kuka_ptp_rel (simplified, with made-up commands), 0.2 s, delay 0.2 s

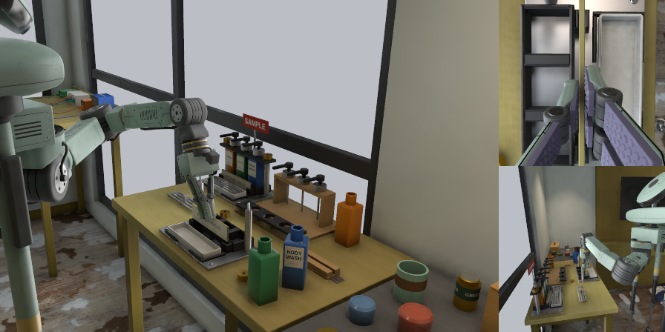R joints -38 94 71 130 70 81 11, 513 -248 69, -10 -36 -93, -97 26 0, 4. Torso joints 564. Camera -271 -987 545, 75 59 -32, 62 -78 2

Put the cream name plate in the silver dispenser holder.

PTP_REL {A1 -0.15, A2 -0.57, A3 1.23, A4 0.44, A5 1.17, A6 -0.63, A7 0.07}
GRIP(0.3)
